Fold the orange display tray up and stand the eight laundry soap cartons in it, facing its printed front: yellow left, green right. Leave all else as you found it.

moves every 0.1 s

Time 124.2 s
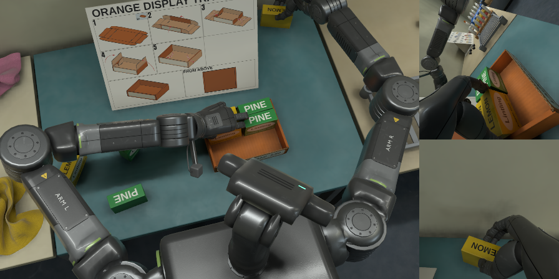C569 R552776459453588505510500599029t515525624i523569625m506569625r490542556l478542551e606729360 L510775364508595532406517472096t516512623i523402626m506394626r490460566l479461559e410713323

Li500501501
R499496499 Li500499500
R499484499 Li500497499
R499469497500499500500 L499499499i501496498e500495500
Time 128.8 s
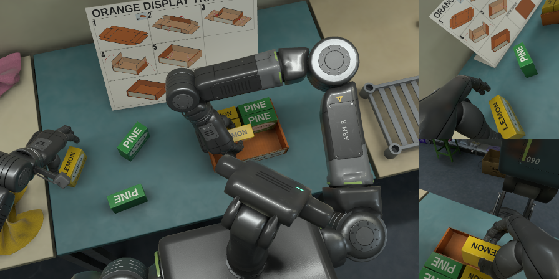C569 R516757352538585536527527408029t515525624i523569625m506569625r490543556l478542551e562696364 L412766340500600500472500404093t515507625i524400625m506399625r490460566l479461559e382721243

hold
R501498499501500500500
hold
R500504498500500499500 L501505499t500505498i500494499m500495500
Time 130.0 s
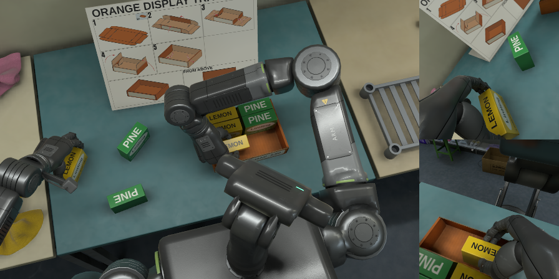C569 R514775352541584536528526407029t515525624i523569625m506569625r490543556l478542551e557706366 L412777340500600500473500404088t515504624i524400625m506401625r490460566l479461559e382722243

R498504500t499500500i500499500m500499500 Lt501481502i499505502m500505501r500500497l500500497
Rt500499500i500501500m500501500 Lt501481501i499509502m500508500l501500497
Rt499499500i500502500m500502500 Li499511502m500510500r500500497
Rt499499500i500503500m500503500 Lr500500497l501499498
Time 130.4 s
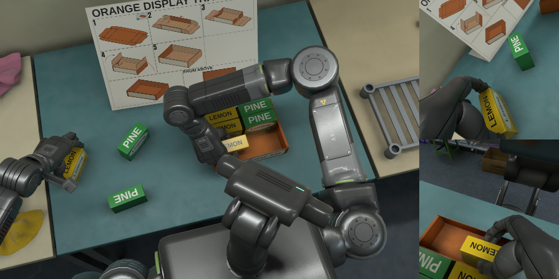C569 R514776352540584536528526407033t516522624i523570625m506570625r490543556l478542551e556707366 L412777340500600500473500404086t515501625i524400626m506401625r490460562l479461556e382722243

Rt499498500i500503500m500503500 Ll500500498
Rt500497500i500503500m500503500 Lr500500497l500500498
Ll500500498
R501499500 Lr500499497l500499498
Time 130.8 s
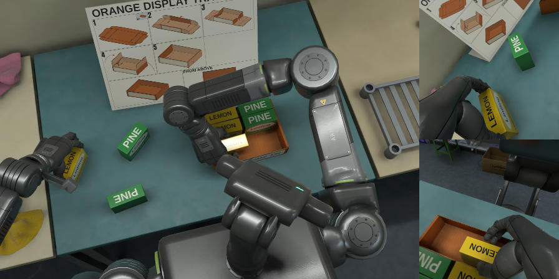C569 R514776352540584536528526407039t515519624i524574625m506573624r490543556l478542551e556707366 L412777340500600500473500404085t515501624i524401626m506401625r490460559l479460553e382722243

Rm500502500
Rt500501500
R501498499 Lr499499499l500499498
R501497499
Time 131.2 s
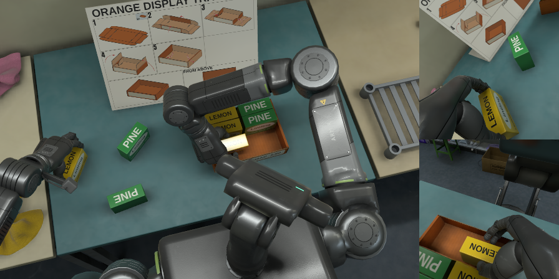C569 R514775352540584536528526407039t515520624i524574625m506574624r490543556l478542551e556707366 L412777340500600500473500404085t515501624i524401626m506401625r490458557l478459552e382722243

R501495499
R501492499 L501491499r500499499
R501489499m500499500 L501476499
R503481499500501500500 L503461500
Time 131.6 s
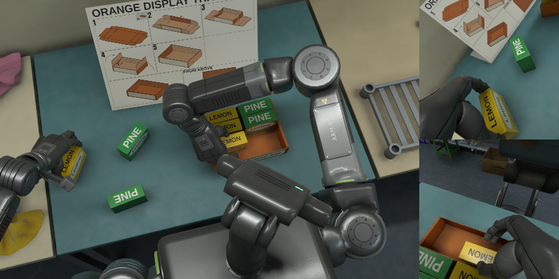C569 R513772352540584536528526407039t515520624i524574625m506574624r490543556l478542551e557706366 L412771340500600500473500404085t515501624i524401626m506401625r490458556l478459551e382722243

R505472499499502501500t500499500r500499501l500499501e508484498 L507453500500502500500
R516471499498509503500i500501500m500501501r500499502e523483499 L519458501500505500500
R532479498495518506500r500498506l501498505e549490501 L536468502500510500500
R546487497494525509500r500499505l501499504 L551480503500513500500
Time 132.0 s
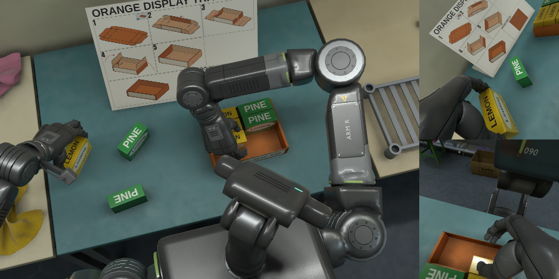C569 R521763351541588525511523403041t515519624i524575625m506575625r490541560l478540554e567700366 L421757341500600500464500407085t515501624i524401626m506401625r490458556l478459551e381719247

R552492496494528510500l501499506 L560488504500516500500
R552493495495530511500r500500502 L563493504500517500500
R551494495496530512500r500500502l500499503e586507474 L562495503500517500500e503475541
R551493494498530512500r500500502l500500502e585508463 L561495502500516500500
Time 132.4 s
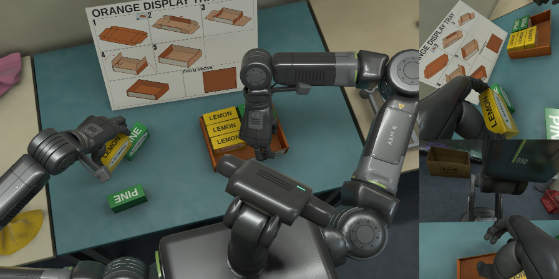C569 R541761349532595505469515406041t515519624i524575625m506575625r490541563l478539559e601703361 L446755343499600500444500417085t515501624i524401626m506401625r490458556l478459551e381712262

R552493494499530512500r500500502e584512452 L562495503500517500500
R552494494500530512500r500500502e579518442 L562495503500517499500
R552495494502530512500r500500502e572521432 L562496504500517499500
R552494494503530511500 L562496503500516499500
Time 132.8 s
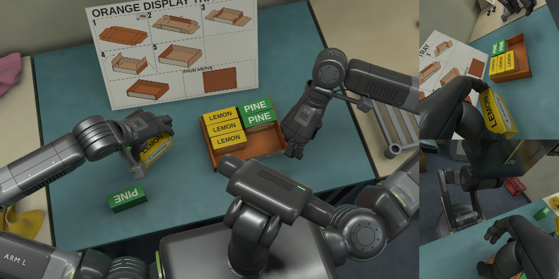C569 R561759347515599496432508427041t515519624i524575625m506575625r490541566l478539560e633709338 L470754345500600500426499432085t515501624i524401626m506401625r490458556l478459551e386701283

R551494493504530511500 L561497503500516500500
R547494493505528510500 L561499503501517500500
R540495493505524508500 L561502503501517499500e539488554
R527497495504517505500 L560505503500517499500t499483501i500510502r500499500
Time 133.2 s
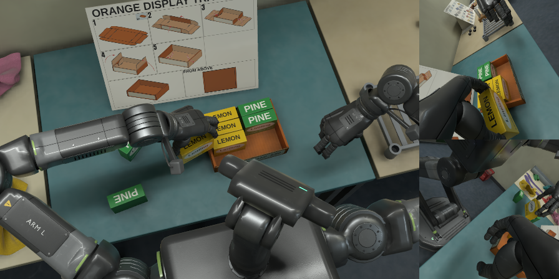C569 R577757345502600499411501454041t515519624i524575625m506575625r490541566l478539560e650721307 L492754346499600500414499448085t515501624i524401626m506401625r490458556l478459551e399695306

R512498497 L558507504500516499500
L554507504500515499500
L545506503501513499500e539503533
R499499500 L531504502501509499500
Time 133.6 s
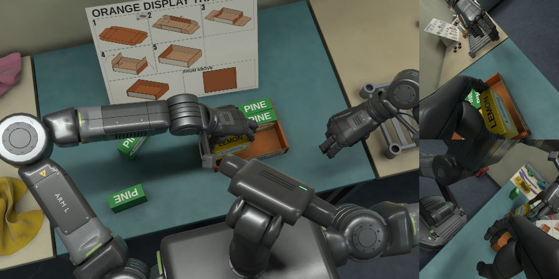C569 R580757344500600500408500460041t515519624i524575625m506575625r490541566l478539560e651723302 L514757348499600500406499467086t513502624i524401626m507402625r490457556l478459551e416695323

L515501500t502482501
hold
hold
hold
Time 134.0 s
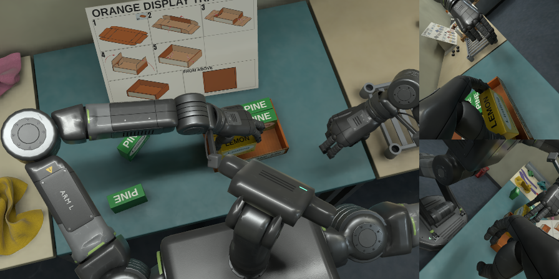C569 R580757344500600500408500460041t515519624i524575625m506575625r490541566l478539560e651723302 L518758348500600500404500471086t514502624i524401626m507402625r490457556l478459551e419696325

hold
hold
R499499499 L498499499
R498499499
hold
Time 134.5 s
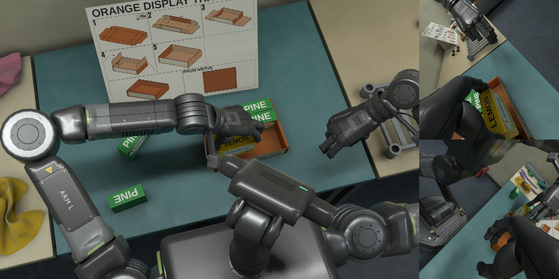C569 R580757344500600500408500460041t515519624i524575625m506575625r490541566l478539560e651723302 L517758348500600500404500471086t514502624i524401626m507402625r490457556l478459551e418696325

hold
hold
L498509499
L496520498501500500500
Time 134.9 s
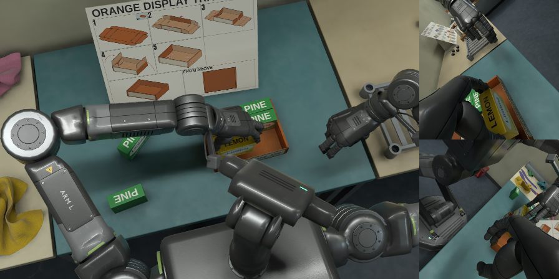C569 R580757344500600500408500460041t515519624i524575625m506575625r490541566l478539560e651723302 L517760348500600500404500471086t514502624i524401626m507402625r490457556l478459551e418696325

L496529498
L498529498e502512505
L499528499t502482501m499508500e504512506
L498523500e501511504
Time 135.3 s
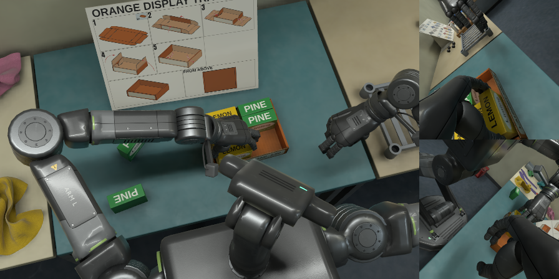C569 R580757344500600500408500460041t515519624i524575625m506575625r490541566l478539560e651723302 L516772348500600501404500471086t515502624i524401626m506402625r490457556l478459551e419702327

L496517501e501512503
L495511502t501486501i499507501m499506500e497506500
L495507502t500495500i500502500m500502500
Lt500501500i500499500m500499500
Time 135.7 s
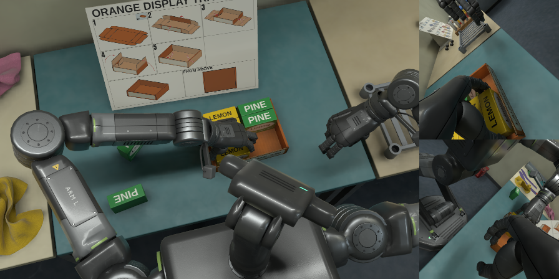C569 R580757344500600500408500460041t515519624i524575625m506575625r490541566l478539560e651723302 L515776348500600501404501471086t516502624i524401626m506401625r490457556l478459551e418705328

Li500499500m500499500
R499499500 Lt499502500m500498500
Lt499502500i500499500m500498500
Lt499507499i500498500m500495500r500501501l500501501
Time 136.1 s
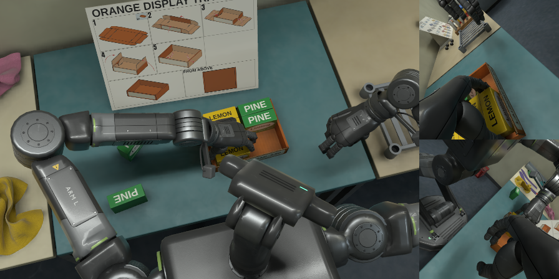C569 R580757344500600500408500460041t515519624i524575625m506575625r490541566l478539560e651723302 L515777349500600501404500471093t515505624i524397625m506398625r490457556l478459551e418705328

Lt500508499i499496499m500495500r500500503l501502503
Lr500502506l500502505
Li499498499r500501503
Lr500503504l500500502
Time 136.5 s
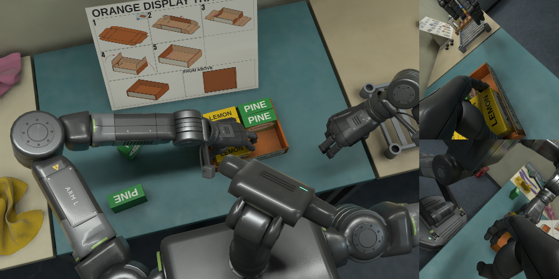C569 R580757344500600500408500460041t515519624i524575625m506575625r490541566l478539560e651723302 L515777349500600501404500471096t515513623i523394624m507394625r490459561l478461556e418705327

Lr500502504l500499503
hold
L499499499l501500502
R498497499 L499498499r500499501l501500501
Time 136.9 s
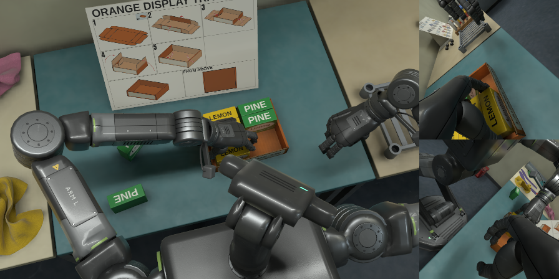C569 R580757344500600500408500460041t515519624i524575625m506575625r490541566l478539560e651723302 L515777349500600501404501471096t515513623i523395624m507394625r490461565l478460558e418705328

R491489498 L499496499r500499501
R481481495501501500500t500497500i500503500m500503500 L499493499l500501501
R463484492502501501500t500491500i500509500m500509500 L499490499i501497499
R449493489503500501500t500486500i500514500m500514500 L499486499i501497499
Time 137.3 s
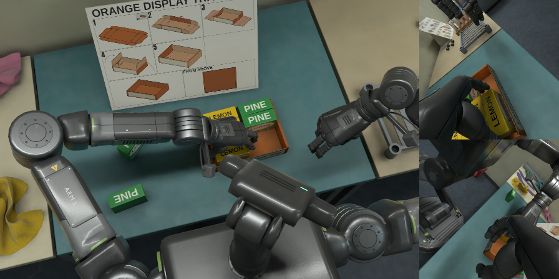C569 R570752342500600502408500461053t515513624i524581625m506581625r490541566l478539560e650720306 L515774349500600501404500471096t515513623i524395624m507394625r490460566l479461559e418704327

R440498487503500501500t500483500i500516500m500516500 L497476499i501498499
R439499487503501502500t500482500i500515500m500517500 L492469498500499500500t500497501i500504501m500503500
R438499487503501502500 L473472492500496500500t500495501i500506501m500505500
R439500487503500502500i500506500e470472550 L454483486500492500500i500507501m500505500e460490464
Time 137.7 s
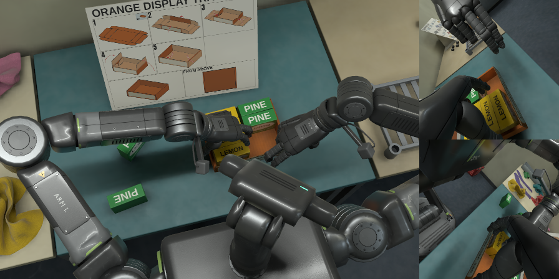C569 R546752338498600506408501461091t515494624i524598625m507600626r490541566l478539560e643713324 L508764347500600501405500467096t515509624i524399625m506398625r490460566l478461559e413699322

R438499487504500502500i500503500e462468551 L441491483500490500500t500495501m500505500e451497452
R438499487504501502500e453467550 L437494483499489500500t500495501m500502500e451503446
R438499487503501502500e446470549 L437495482499489500500t500489502i500504501m500504500r500500498l501499498e453509440
R438499487503501503500e439469544 L438496482499489500500t500499500i500499500m500501500r500500501l501500500e460512433
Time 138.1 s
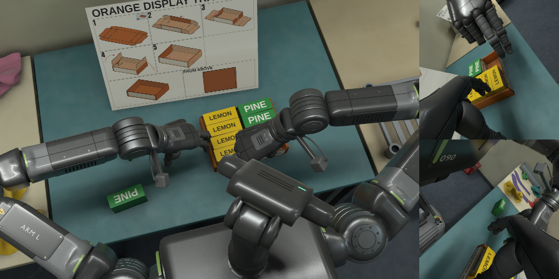C569 R525752334497599510408501462093t515493624i524601625m507600625r490541566l478539560e625700344 L487762341500600501411501455086t515502625i524403626m506401625r490460565l479461559e394700301

R438499487504500503500e433469538 L438496482500490500500i500499500r500500501l500500501
R439500486504500502500e429468530 L439495483500490501500
R439502487504501502500e426471523 L438495483499490501500
R439505487503501502500e425478517 L438496482499489501500
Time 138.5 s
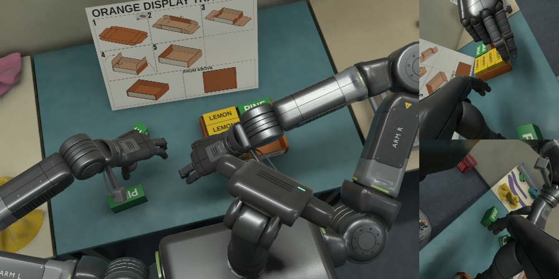C569 R501752329495599514407501462093t515493624i524601625m507600625r490541566l478539560e597688357 L462760334500600501418501443087t515504625i524402626m506402625r490460566l478461560e382708272

R440508488503501503500e427485511 L439495483499489500500t500501500
R440510489504500503500e427491506 L439495483499489501500
R442513489504500502500e429497502 L439494484499490501500
R443516490504501502500e431506499 L439495484499490501500
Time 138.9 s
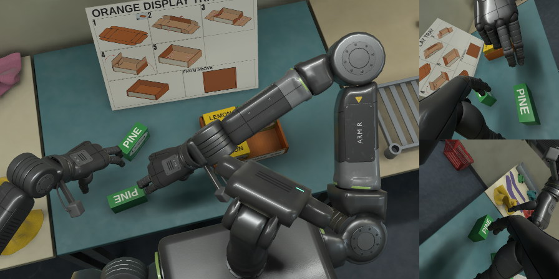C569 R474757323493598519407501462093t515493624i524601625m507600625r490541566l478539560e568684360 L435759327501600500428500430088t515505625i524402626m506402625r490460566l478461560e381720246

R442518490503501502500e433511496 L439494484500489501500
R444519490503501502500e439523497 L441496484500489501500
R452516492503500502500e451534499 L448495486500491501500
R462514494503500502500e463539502 L458496489499493500500
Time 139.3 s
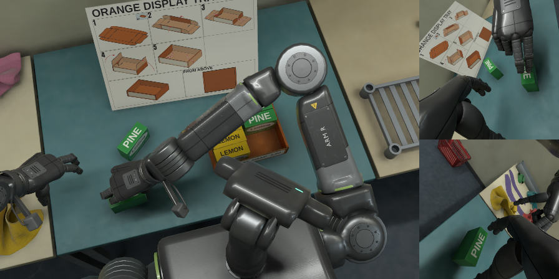C569 R453764319492597523407501463093t515493624i524601625m507600625r490541566l478539560e545691359 L412757320501600500438501421088t515505625i524402626m506402625r490460566l478461560e386729230

R478507497e479528501 L476497494e503502491
R492503499e492513501 L492498498499498501500e501500496
Re498502499 L500498500e499497499
hold
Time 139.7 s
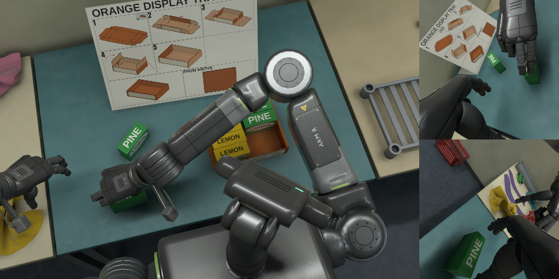C569 R449766319491597524407500463093t515493624i524601625m507600625r490541566l478539560e540698359 L408757319500600499441500420088t515505625i524402626m506402625r490460566l478461560e387729228

hold
hold
hold
R501499500
R502499500 L503498501
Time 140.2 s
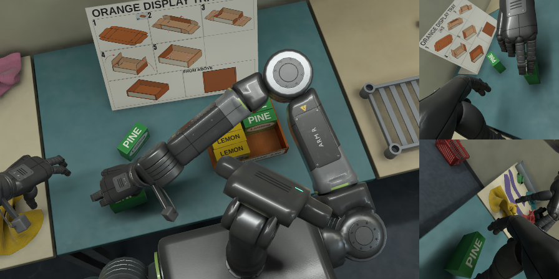C569 R449766319491597524407500463093t515493624i524601625m507600625r490541566l478539560e540698359 L408757319500600499441500420088t515505625i524402626m506402625r490460566l478461560e387729228

hold
hold
hold
R501510500t500498500i500503500m500503500e499515504
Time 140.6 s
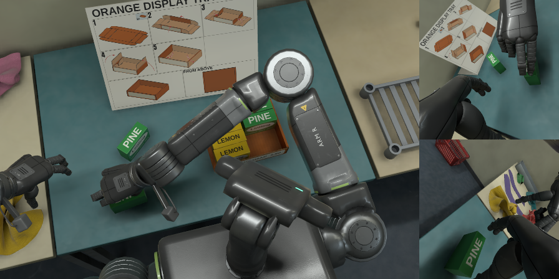C569 R449766319491597524407500463093t515493624i524601625m507600625r490541566l478539560e540698359 L408757320500600499441499420088t515505625i524402626m506402625r490460566l478461560e387729228

R501520500500500501500e499529507
R502526501t500497500i500502500m500503500e498539507
R502523500t500503500i500496500m500497499e500538506
R502515500t500509501i500490501m500491500e499530503
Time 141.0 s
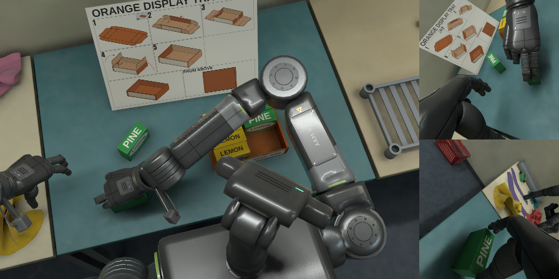C569 R450774319490597524407500463096t515490624i524604625m507603625r490541566l478539560e540711362 L408757320500600499441499420088t515505625i524402626m506402625r490460566l478461560e387729228

R501506500t500510501i500493500m500495500e499518501
Rt501505502i500501500m500501501r500500499l501500499e499509500
Rt502512504i500501501m500498501r500500497l501500497
Rt502518505i499495502m500494501
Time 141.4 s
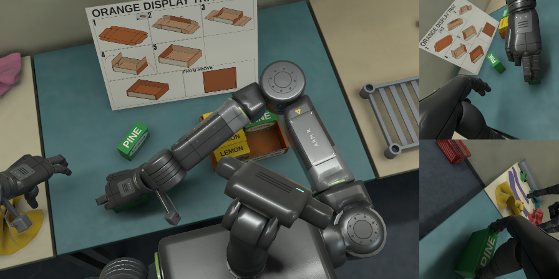C569 R450776319490597524407500463092t514494625i524602626m507600626r490541565l479539558e540716362 L408757319500600499441500420088t515505625i524402626m506402625r490460566l478461560e387729228

Rt502516503i499492502r500500497l501500497
Ri499491502m499493500r500500497l501500498
Rl500500498
Rr500500497l500500498
R501498500m500494500l500500498
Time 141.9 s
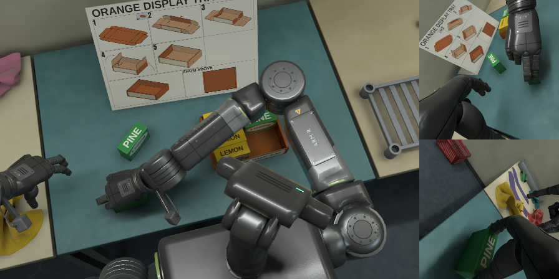C569 R450776319490597524407500463088t514495625i523599626m506598626r490540560l479539554e540716362 L408757319500600499441500420088t515505625i524402626m506402625r490460566l478461560e387729228

R501485500
R501470501r500501497l500501498
R503457502501504501500
R509454503501509500500
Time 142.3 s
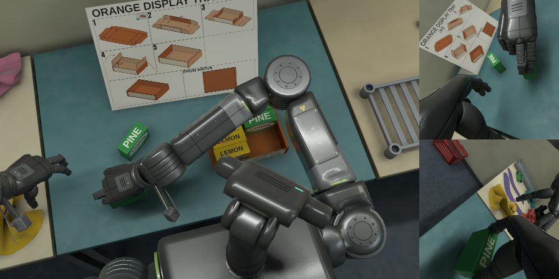C569 R450765320491596525406499466088t516496625i523600626m506598626r490541557l479540552e541711362 L408757320500600499441500420088t515505625i524402626m506402625r490460566l478461560e387729228

R517461506500518499500t499515502i500493502r500501499l500501499e508470498
R525473511500526499500e510473498
R530485515500532499500e510477498
R532491516500534498500t499514502i500491502r499501499
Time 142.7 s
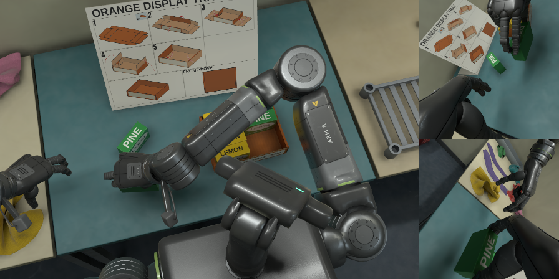C569 R460756324501597526400501501088t515496625i524601626m506598626r490542556l478541551e546700362 L408757320500600499441500420088t515505625i524402626m506402625r490460566l478461560e387729228

R532495516500534498500
R531496516500534498500
R531496516500534498500
R532496516499535498500e501487496
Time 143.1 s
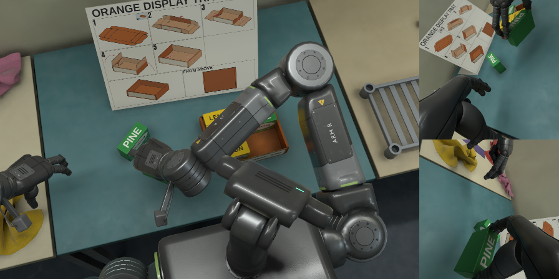C569 R473754331515597521411503546088t514496625i524600626m506598626r490542556l478541551e548695361 L408757320500600499441500420088t515505625i524402626m506402625r490460566l478461560e387729228

R532496516499535498500e503487496
R533496517499534498500
R532496517499534498500
R533496517499534498500e508489498
